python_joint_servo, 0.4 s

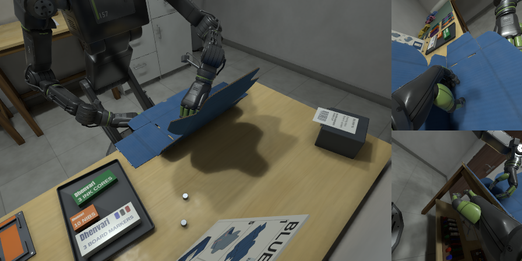R joints -24 18 -5 109 68 -53 -77, 287 -120 671, 21 27 -94, 40 85 34, 46, tips 51 87 76, 26 143 97, 4 153 102, -18 145 97, -18 39 54. L joints 49 19 -57 79 71 -67 -36, 491 -2 797, -1 -1 -100, -18 98 0, 37, tips 15 -20 124, 21 -72 125, 4 -71 125, -13 -73 121, -27 -75 110. Torso joints 402. Base. Camera 965 -392 1327, -55 47 -70, 68 73 -5
right.servo_j([-0.421, 0.322, -0.094, 1.903, 1.188, -0.922, -1.344])
right.gripper.move(0.046)
right.move_thumb(0.051, 0.087, 0.076)
right.move_index(0.026, 0.143, 0.097)
right.move_middle(0.004, 0.153, 0.102)
right.move_ring(-0.018, 0.145, 0.097)
right.move_little(-0.018, 0.039, 0.054)
left.servo_j([0.860, 0.327, -0.990, 1.380, 1.239, -1.162, -0.637])
left.gripper.move(0.037)
left.move_thumb(0.015, -0.020, 0.124)
left.move_index(0.021, -0.072, 0.125)
left.move_middle(0.004, -0.071, 0.125)
left.move_ring(-0.013, -0.073, 0.121)
left.move_little(-0.027, -0.075, 0.110)
torso.move(0.402)
base.move(0.000, 0.000, 0.000)

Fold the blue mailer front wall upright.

right.servo_j([-0.417, 0.323, -0.093, 1.901, 1.188, -0.924, -1.341])
right.gripper.move(0.045)
right.move_thumb(0.052, 0.087, 0.075)
right.move_middle(0.005, 0.153, 0.102)
left.servo_j([0.837, 0.320, -0.996, 1.348, 1.240, -1.138, -0.669])
left.gripper.move(0.014)
left.move_thumb(0.016, -0.038, 0.121)
left.move_index(0.021, -0.064, 0.124)
left.move_middle(0.004, -0.068, 0.124)
left.move_little(-0.027, -0.076, 0.110)
